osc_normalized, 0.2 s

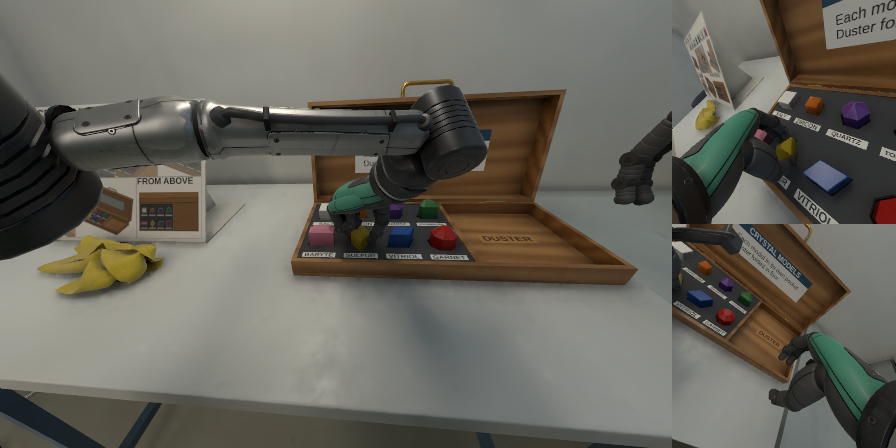R 517 -289 156, 1 0 -100, 100 1 1, 48, tips 15 16 125, 24 78 125, 6 78 125, -10 40 66, -21 39 59. L 627 5 48, 19 -2 -98, -57 -81 -9, 23, tips 16 -29 124, 24 -66 125, 6 -67 125, -10 -43 56, -22 -42 51. Base. Head 6 5. Camera 293 9 266, 85 10 -51, 9 -99 -5

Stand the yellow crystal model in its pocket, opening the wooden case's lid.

[0.000, 0.000, 0.000, 0.000, 0.000, 0.000, 0.01, 0.000, 0.000, 0.000, 0.000, 0.000, 0.000, 0.000, 0.000, 0.000, 0.000, 0.000, 0.000, 0.000, 0.000, 0.000, 0.000, 0.000, 0.000, 0.000, 0.000, 0.000, 0.83, -0.005, 0.058, 0.023, 0.005, -0.027, 0.007, 0.000, -0.028, 0.014, 0.000, 0.000, 0.000, 0.000, 0.000, 0.000, 0.000, 0.000, 0.000, 0.000, 0.000]
